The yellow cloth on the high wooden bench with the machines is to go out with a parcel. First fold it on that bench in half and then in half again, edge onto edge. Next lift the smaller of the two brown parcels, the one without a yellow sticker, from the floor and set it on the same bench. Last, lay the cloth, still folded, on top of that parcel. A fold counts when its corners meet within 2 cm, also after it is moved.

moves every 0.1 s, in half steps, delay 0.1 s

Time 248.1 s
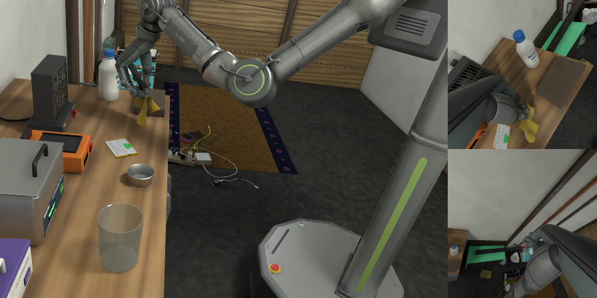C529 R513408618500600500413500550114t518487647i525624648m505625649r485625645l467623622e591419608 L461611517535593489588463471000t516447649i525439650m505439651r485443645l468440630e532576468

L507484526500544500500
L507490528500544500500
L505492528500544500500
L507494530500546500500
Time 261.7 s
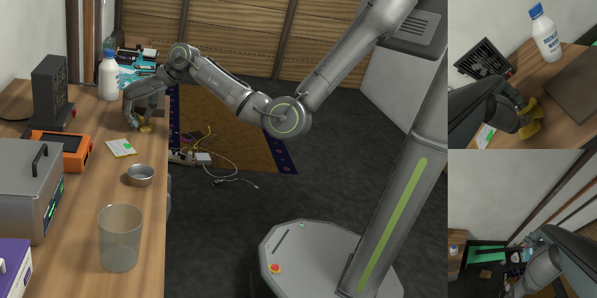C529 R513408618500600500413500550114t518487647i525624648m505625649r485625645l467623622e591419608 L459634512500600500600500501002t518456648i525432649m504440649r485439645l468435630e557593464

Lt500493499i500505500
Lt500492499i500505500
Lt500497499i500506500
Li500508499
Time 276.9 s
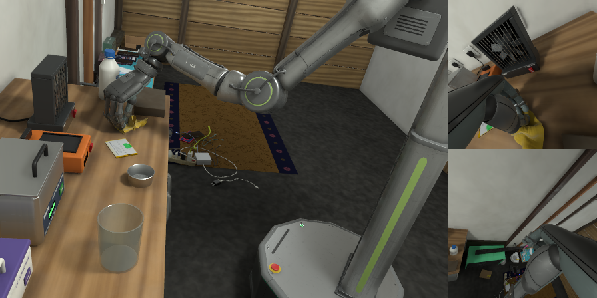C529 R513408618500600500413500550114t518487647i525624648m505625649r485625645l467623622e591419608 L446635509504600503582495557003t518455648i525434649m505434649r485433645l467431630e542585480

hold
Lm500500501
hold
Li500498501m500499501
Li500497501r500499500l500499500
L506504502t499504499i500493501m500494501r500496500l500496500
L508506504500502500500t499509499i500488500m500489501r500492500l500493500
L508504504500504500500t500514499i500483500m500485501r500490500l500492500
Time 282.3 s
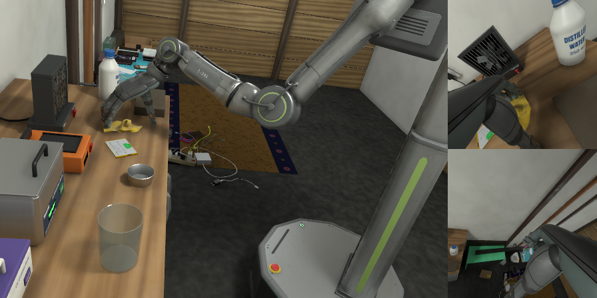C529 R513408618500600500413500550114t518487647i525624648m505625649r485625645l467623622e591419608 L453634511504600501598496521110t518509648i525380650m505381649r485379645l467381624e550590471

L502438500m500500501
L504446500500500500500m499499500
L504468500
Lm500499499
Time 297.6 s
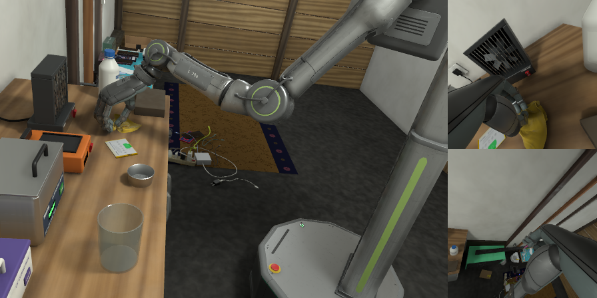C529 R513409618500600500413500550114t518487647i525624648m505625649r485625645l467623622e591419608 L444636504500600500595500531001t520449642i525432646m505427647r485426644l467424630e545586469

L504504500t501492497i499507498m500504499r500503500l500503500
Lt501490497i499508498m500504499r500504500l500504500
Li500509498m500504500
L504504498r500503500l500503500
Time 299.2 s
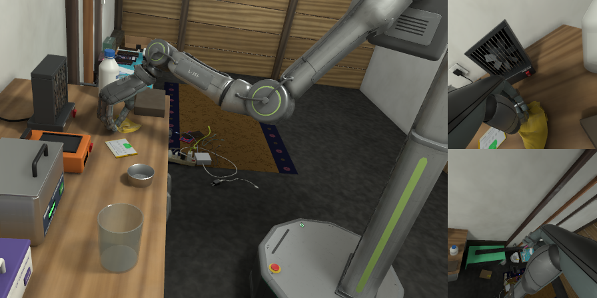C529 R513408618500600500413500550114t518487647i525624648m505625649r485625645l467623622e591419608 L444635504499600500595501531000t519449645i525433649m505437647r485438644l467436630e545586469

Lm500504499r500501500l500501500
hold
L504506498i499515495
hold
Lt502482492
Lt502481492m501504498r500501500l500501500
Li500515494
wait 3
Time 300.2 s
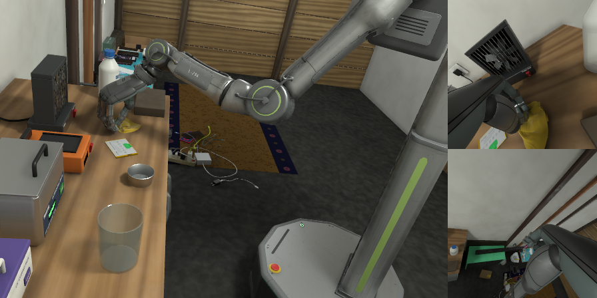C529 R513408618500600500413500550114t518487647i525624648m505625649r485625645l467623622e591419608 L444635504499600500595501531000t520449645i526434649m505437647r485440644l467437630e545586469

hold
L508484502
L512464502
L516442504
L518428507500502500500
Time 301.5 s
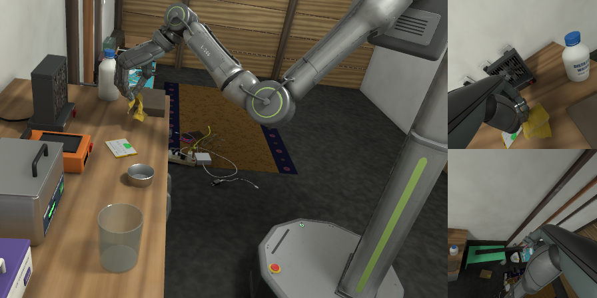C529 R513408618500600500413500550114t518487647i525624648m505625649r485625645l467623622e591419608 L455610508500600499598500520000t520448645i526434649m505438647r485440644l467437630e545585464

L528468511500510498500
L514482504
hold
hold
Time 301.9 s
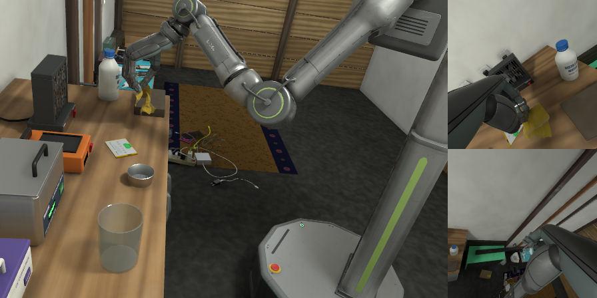C529 R513408618500600500413500550114t518487647i525624648m505625649r485625645l467623622e591419608 L459605510501600499599499515000t520448645i526434649m505438647r485440644l467437630e545585462

hold
hold
hold
hold
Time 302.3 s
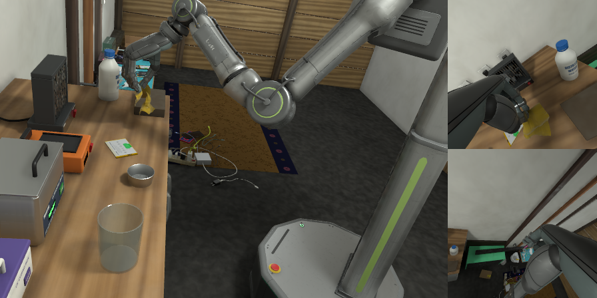C529 R513408618500600500413500550114t518487647i525624648m505625649r485625645l467623622e591419608 L459605510501600499599499515000t520448645i526434649m505438647r485440644l467437630e545585462

hold
hold
hold
L506498502
L526500501500502494500
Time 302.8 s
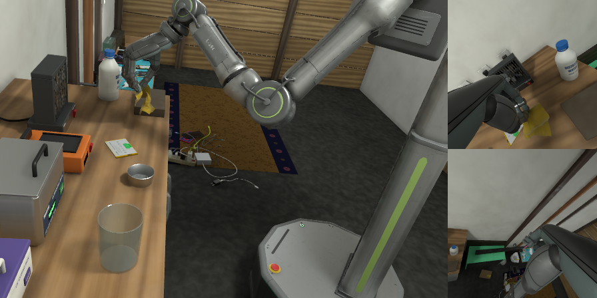C529 R513408618500600500413500550114t518487647i525624648m505625649r485625645l467623622e591419608 L459605510501600499599499515000t520448645i526434649m505438647r485440644l467437630e545585462

L548504501502502486500
L566508500503502480500
L574510500505502476500
L578510500505504474500
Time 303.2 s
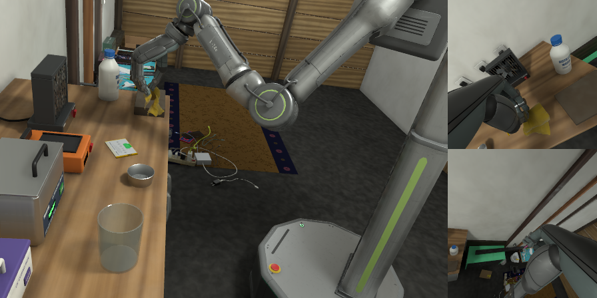C529 R513408618500600500413500550114t518487647i525624648m505625649r485625645l467623622e591419608 L467606510509600501599491514000t519448645i526434649m505438647r485440644l467437630e546586461

L578512500503504474500
L578512498503504474500
L576514500503502474500
L572522500505502472500
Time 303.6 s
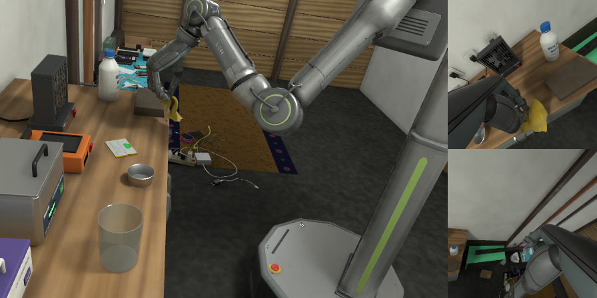C529 R513408618500600500413500550114t518487647i525624648m505625649r485625645l467623622e591419608 L480608510523597503597477511000t519448645i526434649m505438647r485440644l467437630e549587459

L564536502505502470500
L550552501503502470500
L536564503503502472500
L522574503503500476500
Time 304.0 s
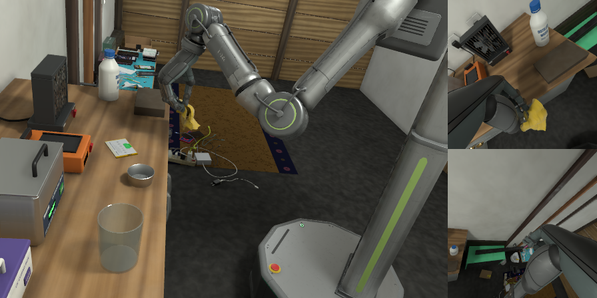C529 R513408618500600500413500550114t518487647i525624648m505625649r485625645l467623622e591419608 L491615510539592504592461510000t519448645i526434650m505437647r485440644l467437630e553589457

L508576502503500480500
L490570500
L470560497500500494500
L448540495
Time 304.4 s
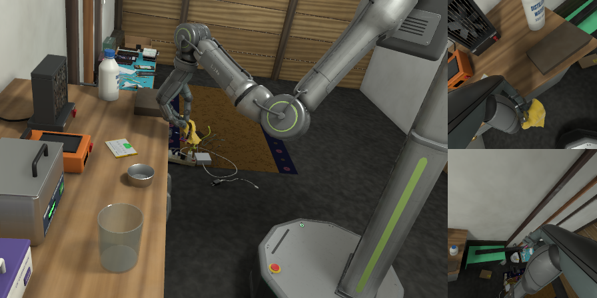C529 R513409618500600500413500550114t518487647i525624648m505625649r485625645l467623622e591419608 L492628510549587505586451509000t519448645i526434650m505437647r485440644l467437630e554590459

L434522492
L424508492
L422502490
L422498492
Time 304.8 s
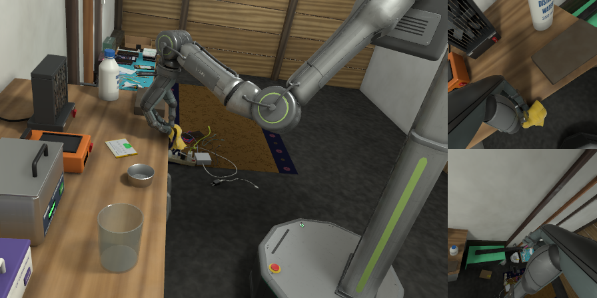C529 R513408618500600500413500550114t518487647i525624648m505625649r485625645l467623622e591419608 L480632509550586505586450509000t519448645i526434650m505437647r485440644l467437630e549587461

L422496492
L422496492
L422496492
L424496492500500506500
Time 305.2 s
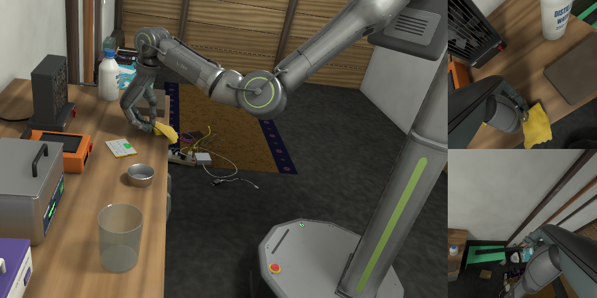C529 R513408618500600500413500550114t518487647i525624648m505625649r485625645l467623622e591419608 L467633507550586505586450509000t519448645i526434650m505437647r485440644l467437630e539581464

L424494492500500510500
L430494492497500522500
L438492492497500534500
L450492495495500540500
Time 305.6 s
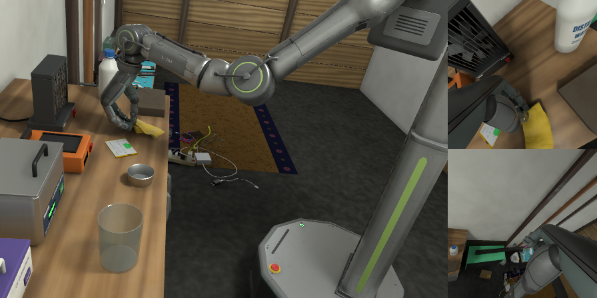C529 R513408618500600500413500550114t518487647i525624648m505625649r485625645l467623622e591419608 L453632506544590505589456509000t519448645i526434650m505437647r485440644l467437630e531574468

L460490497495498538500
L476492499497500526500
hold
L500498500500500506500
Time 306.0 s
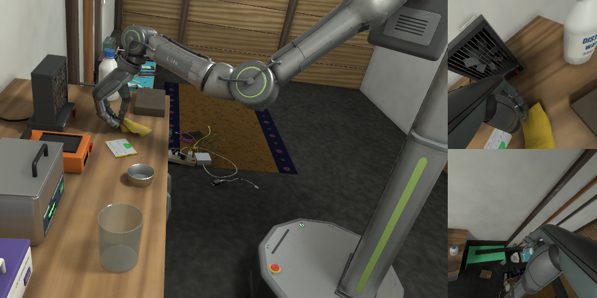C529 R513408618500600500413500550114t518487647i525624648m505625649r485625645l467623622e591419608 L445632505527596503596473510000t519448645i526434650m505437647r485440644l467437630e533576467

hold
L504498500
hold
L504494500500500504500
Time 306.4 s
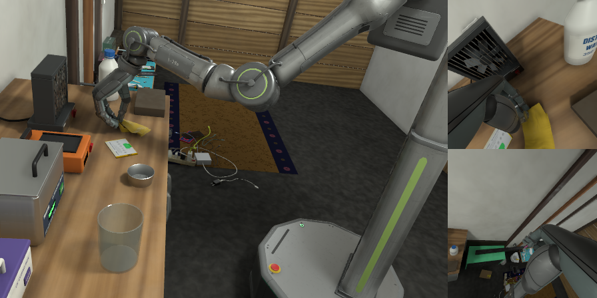C529 R513408618500600500413500550114t518487647i525624648m505625649r485625645l467623622e591419608 L445632505525597503596475510000t519448645i526434649m505437647r485440644l467437630e534577467

L506488500498500516500
L508482500497498528500
L510476500495498538500
L512474500495498542500
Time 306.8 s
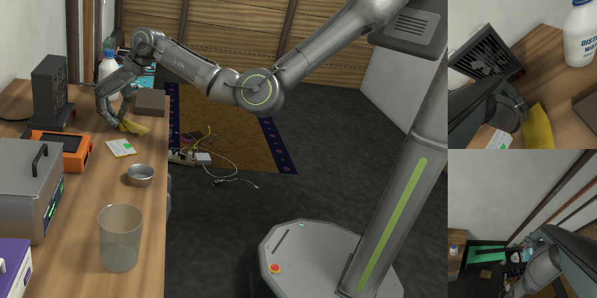C529 R513408618500600500413500550114t518487647i525624648m505625649r485625645l467623622e591419608 L445630505515599502598484511000t519448645i526434649m505437647r485440644l467437630e537580465

L512472500495500542500
L512474500495500542500
L510478502497500544500
L510484502497500544500
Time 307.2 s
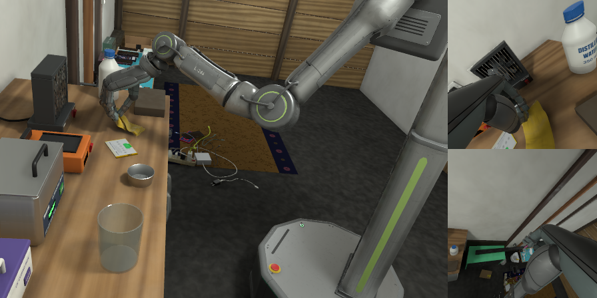C529 R513408618500600500413500550114t518487647i525624648m505625649r485625645l467623622e591419608 L445626504491600499599509511000t519448645i526434649m505437647r485440644l467437630e548587462

L510488502495500544500
L512490502495500544500
L512492502495500544500
L510494502495500544500
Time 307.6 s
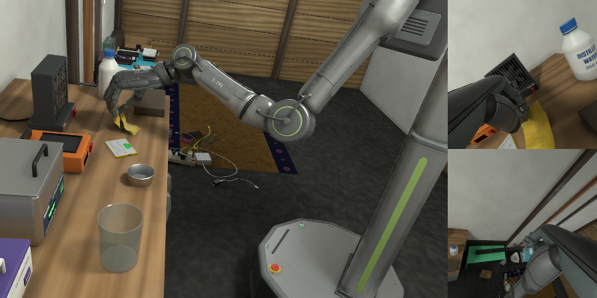C529 R513408618500600500413500550114t518487647i525624648m505625649r485625645l467623622e591419608 L446624505466594496593534511000t519448645i526434649m505437647r485440644l467437630e559593462

L510494500495500544500
L510496500495500544500
L510496502497500542500
L508496502497500536500
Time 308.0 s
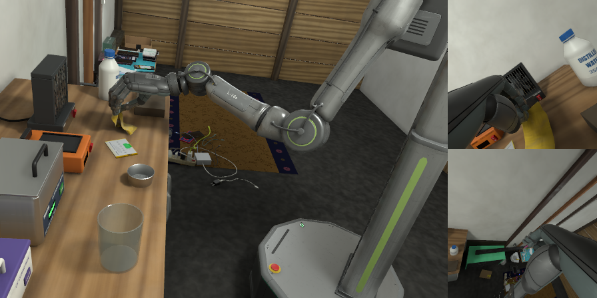C529 R513408618500600500413500550114t518487647i525624648m505625649r485625645l467623622e591419608 L446623504444582493582557509000t519448645i526434649m505437647r485440644l467437630e570599464

L506498504
L504498502498500512500
L504498502500500504500
hold
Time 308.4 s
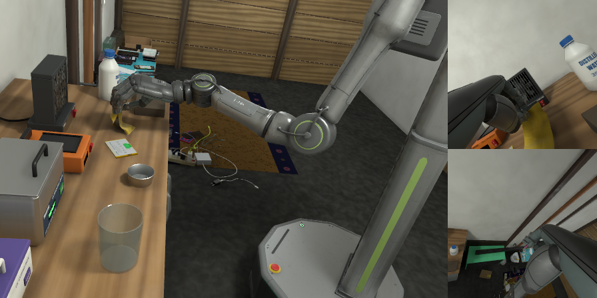C529 R513408618500600500413500550114t518487647i525624648m505625649r485625645l467623622e591419608 L446622505434574492574567508000t519448645i526434649m505437647r485440644l467437630e575601466

hold
L502474506500496500500
L500452512500492500500
L495434520500488502500
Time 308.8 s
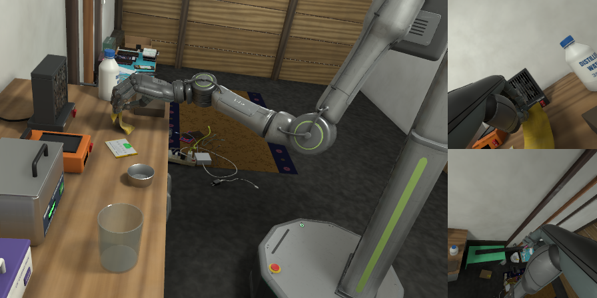C529 R513409618500600500413500550114t518487647i525624648m505625649r485625645l467623622e591419608 L446621505434574492574567509000t519448645i526434649m505437647r485440644l467437630e575601466

L491432520498488504500
L474446513498488506500
L456462507498488510500
L442484498496490514500
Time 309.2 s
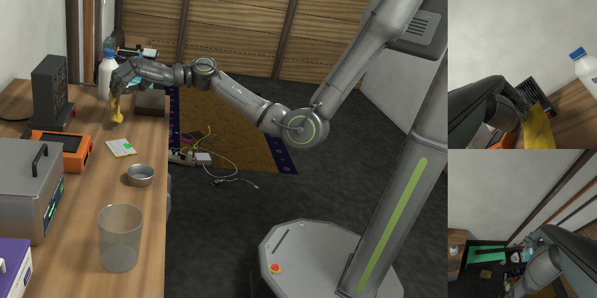C529 R513409618500600500413500550114t518487647i525624648m505625649r485625645l467623622e591419608 L443611508433573487571568514000t519448645i526434649m505437647r485440644l467437630e571600471

L440502496496490514500
L456526497498494512500
L482546499498496508500
L514554502
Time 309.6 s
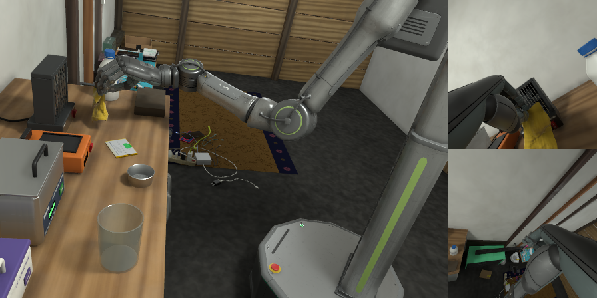C529 R513409618500600500413500550114t518487647i525624648m505625649r485625645l467623622e591419608 L433612507429568482566574516000t519448645i526434649m505437647r485440644l467437630e563597475

L538552505
L554544506
L560538508
L564536506
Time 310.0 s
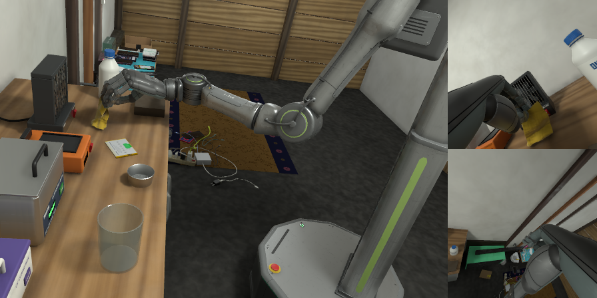C529 R513408618500600500413500550114t518487647i525624648m505625649r485625645l467623622e591419608 L439621507428567481565575516000t519448645i526434649m505437647r485440644l467437630e568599477

L564534508
L566532506
L566528508502500498500
L568526508502500496500
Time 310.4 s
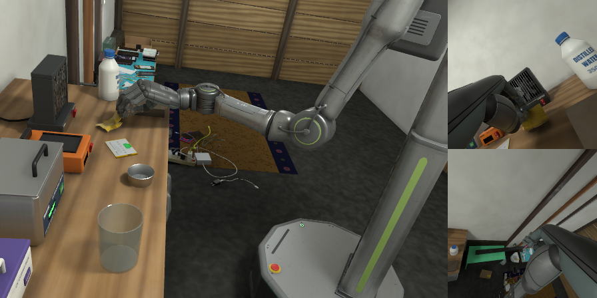C529 R513409618500600500413500550114t518487647i525624648m505625649r485625645l467623622e591419608 L449627508428567481565574516000t519448645i526434649m505437647r485440644l467437630e578603478

L568522508502500494500
L566518508502500494500
L560514506502500494500
L540508505
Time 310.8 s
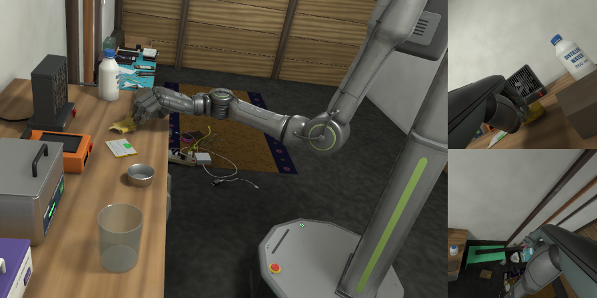C529 R513409618500600500413500550114t518487647i525624648m505625649r485625645l467623622e591419608 L461631510430569482567572517000t519448645i526434649m505437647r485440644l467437630e589605479

L522504503500500498500
hold
hold
hold
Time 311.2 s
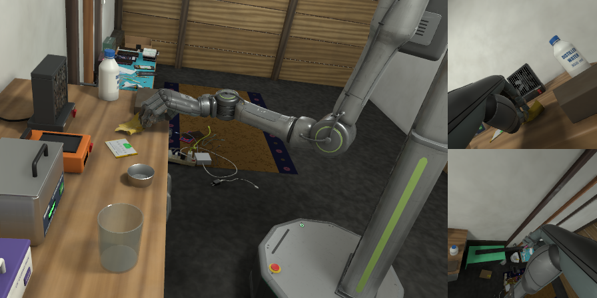C529 R513409618500600500413500550114t518487647i525624648m505625649r485625645l467623622e591419608 L464633510431570482568571517000t519448645i526434649m505437647r485440644l467437630e593606480

hold
L502494500t501485494i498513495m500503499r500499500l500499500
L502492500t500496498i498505497m499497500r500494501l499494500
L502490500t499509502i499496499m499491501r500490500l500489500
L502490500t499514503i499493500m500490502r500488500l500491500
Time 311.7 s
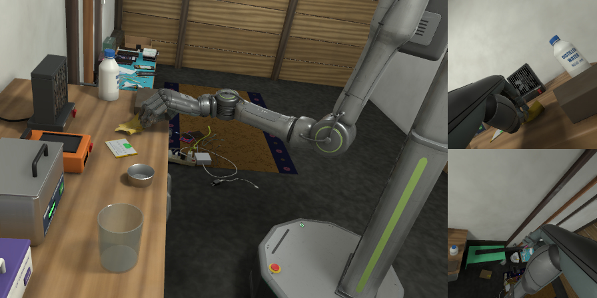C529 R513409618500600500413500550114t518487647i525624648m505625649r485625645l467623622e591419608 L464632510431570482568571517000t519448645i526434649m505437647r485438645l467436630e593606480

Lt500516504i500492501m500492502l500492500
Lt500508502i500495501
Li500499500m500499500l500497500
hold
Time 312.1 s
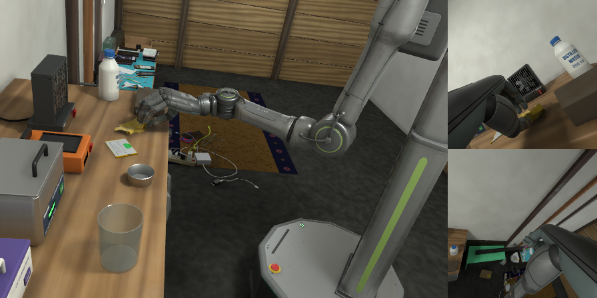C529 R513409618500600500413500550114t518487647i525624648m505625649r485625645l467623622e591419608 L464632510431570483568571517019t518463648i525426650m505426649r485426645l467424630e593606480

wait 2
L518480505500500498500
L532460509500500496500
L532436509504500486500
L522422505507500476500
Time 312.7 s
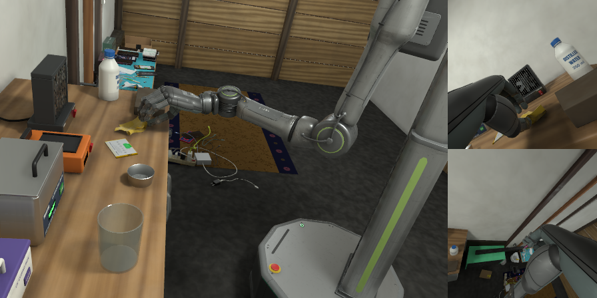C529 R513409618500600500413500550114t518487647i525624648m505625649r485625645l467623622e591419608 L466629510432571483569570517019t518463648i525426649m505426649r485426645l467423630e596606480

L504426498509500468500
L492442492509500462500
L482462483509498460500
L477478477511498460500
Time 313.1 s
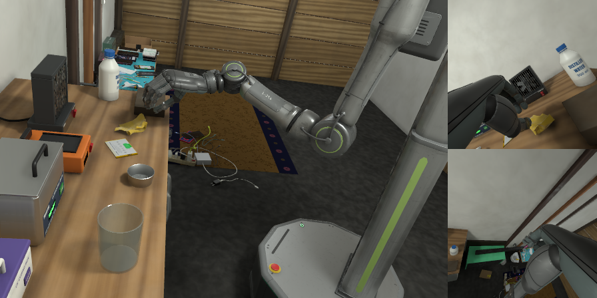C529 R513408618500600500413500550114t518487647i525624648m505625649r485625645l467623622e591419608 L468618510444582486579558521019t518463648i525426649m505426649r485426645l467423630e591606478

L475486473511496460500
L475490471511496462500
L475492469511496460500
L473492469511496460500
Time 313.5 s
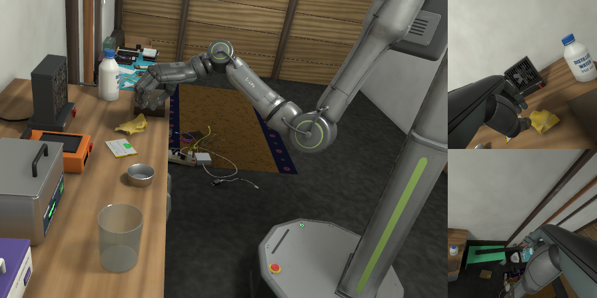C529 R513409618500600500413500550114t518487647i525624648m505625649r485625645l467623622e591419608 L465616506465593491590536526019t518463648i525426649m505426649r485426645l467423630e575601470

L473492469511496460500
L473492469509496462500
L477492471509496466500
L481492477507496472500
